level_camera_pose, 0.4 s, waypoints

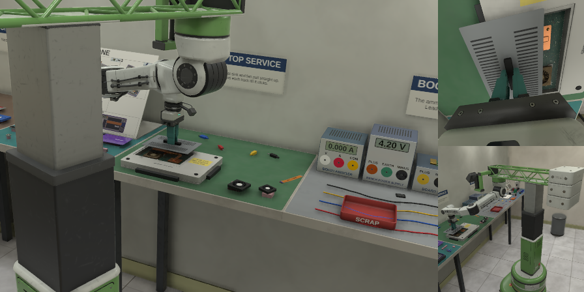R -140 633 1726, 0 100 -1, -38 -1 -92, 13. Base. Camera 696, 2 35 94, 100 -6 0
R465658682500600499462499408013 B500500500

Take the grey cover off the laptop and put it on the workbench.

R475661704500600500462500408000
